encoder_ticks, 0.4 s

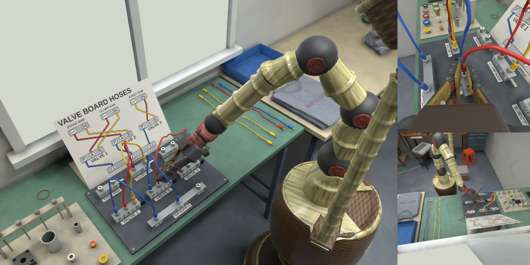R joints -17 -2 38 109 105 33 -136, 557 320 99, 41 68 -60, 86 -51 1, 12. Torso joints 68. Base. Camera 23 892 1049, 39 -61 -69, -84 -54 -1
1850,2023,2478,3286,3238,2427,500,12,68,0,0,2048

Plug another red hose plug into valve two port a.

1851,2023,2497,3278,3260,2431,474,0,68,0,0,2048
